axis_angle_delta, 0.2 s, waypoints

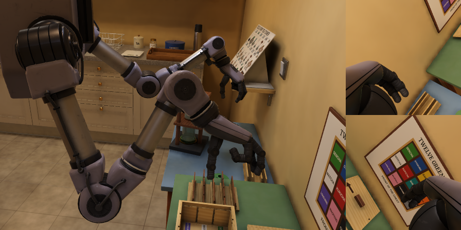R 431 -367 415, 7 -30 -95, 100 -4 8, 90, tips 15 -5 124, 25 99 125, 5 99 125, -11 40 66, -27 38 59. L 654 206 373, -2 3 -100, -78 62 4, 46, tips 15 -16 125, 23 -77 125, 5 -77 125, -11 -40 66, -27 -38 59. Base. Camera 171 -883 792, 20 89 -40, 98 -19 5

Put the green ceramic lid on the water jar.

right position: 0.0 0.0 0.0; thumb: 0.0 0.1 0.0; index: 0.0 0.0 0.0; middle: 0.0 0.0 0.0; ring: 0.0 0.0 0.0; little: 0.0 0.0 0.0
left position: 0.0 0.0 0.0; gripper: 4.6; thumb: 0.0 -0.1 0.0; index: 0.0 0.1 0.0; middle: 0.0 0.0 0.0; ring: 0.0 0.0 0.0; little: 0.0 0.0 -0.1
base: 2.2 -2.6 -0.2
